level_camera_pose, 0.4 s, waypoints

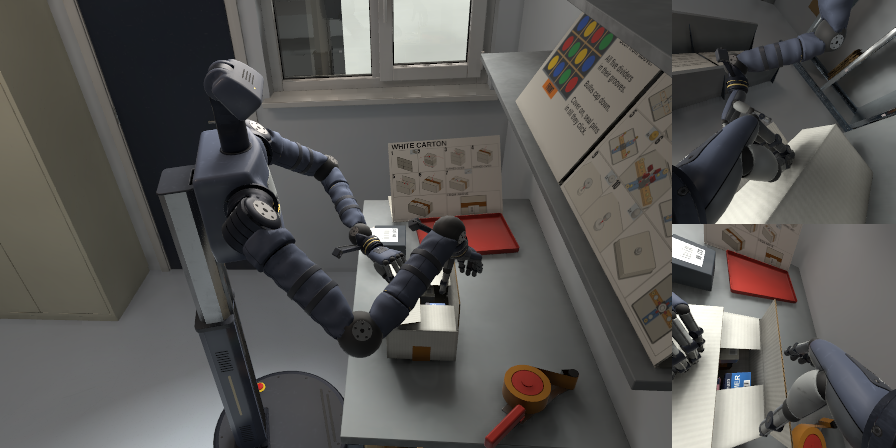R 243 877 969, -9 99 -10, 64 14 76, 96, tips 15 -13 123, 21 106 124, 4 106 126, -13 107 122, -28 104 103. L 100 950 1024, 37 66 -65, -32 75 58, 0, tips 15 -44 123, 22 -50 126, 4 -51 125, -13 -51 121, -28 -49 109. Base. Camera 1095, -4 57 82, 100 8 0
R561719492491599490564514576096t500500500i500500500m500500500r500500500l500500500 L525738506537566435468575558000t500500500i500500500m500500500r500500500l500500500 B500500500

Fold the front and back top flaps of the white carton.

R551724493491599489564514575096r500499500l500501500 L525739506537567435467574558000t501497499i499507497m501502499
